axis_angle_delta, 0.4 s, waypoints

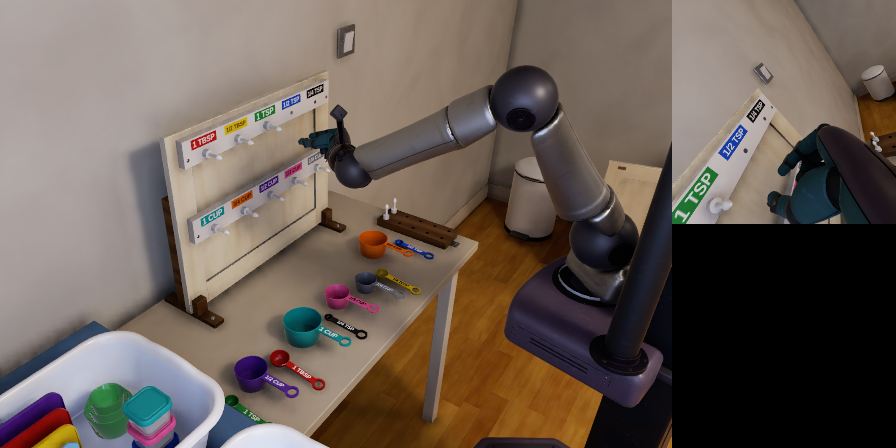R 678 168 375, 96 14 -23, 15 -99 1, 10, tips 15 29 125, 15 65 126, 6 44 72, -10 40 65, -22 40 57. Base. Camera -231 987 904, 60 -60 -52, -70 -71 1

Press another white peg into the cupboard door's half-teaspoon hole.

position: 0.1 -14.0 -8.3; rotation: -0.15 0.99 -0.02 27.2; gripper: 1.0; thumb: 0.0 0.0 0.0; index: 0.0 0.0 0.0; middle: 0.0 0.0 0.2; ring: 0.0 0.0 0.1; little: 0.0 -0.1 0.2
base: 0.0 0.0 0.0
